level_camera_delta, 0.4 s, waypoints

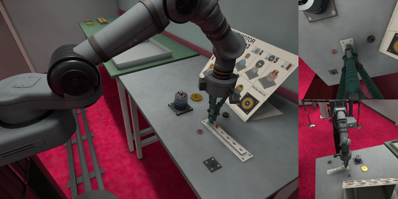R 233 499 522, 0 100 0, 57 0 82, 5. Base. Camera 535, -3 60 80, 100 5 0

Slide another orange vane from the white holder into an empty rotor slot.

R500498500500500500495 B500501500
